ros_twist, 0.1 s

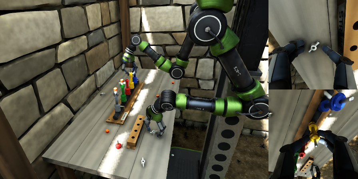R 501 -178 970, -7 -3 -100, -82 -57 7, 17, tips 0 -16 143, 12 18 145, -12 19 145. L 256 201 818, 0 0 -100, 94 -34 0, 48, tips 0 33 145, 12 -32 147, -12 -32 146. Base. Camera 133 889 1476, 27 -83 -50, -96 -28 -5

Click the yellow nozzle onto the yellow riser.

right_twist: {linear: {x: -0.003, y: 0.000, z: 0.025}, angular: {x: 0.00, y: 0.00, z: 0.00}}
right_gripper: {position: 0.003}
right_thumb: {thumb_x: 0.000, thumb_y: 0.000, thumb_z: 0.000}
right_index: {index_x: 0.000, index_y: 0.000, index_z: 0.000}
right_middle: {middle_x: 0.000, middle_y: 0.000, middle_z: 0.000}
left_twist: {linear: {x: 0.000, y: 0.000, z: 0.000}, angular: {x: 0.00, y: 0.00, z: 0.00}}
left_gripper: {position: 0.048}
left_thumb: {thumb_x: 0.000, thumb_y: 0.000, thumb_z: 0.000}
left_index: {index_x: 0.000, index_y: 0.000, index_z: 0.000}
left_middle: {middle_x: 0.000, middle_y: 0.000, middle_z: 0.000}
cmd_vel: {linear: {x: 0.000, y: 0.000}, angular: {z: 0.00}}
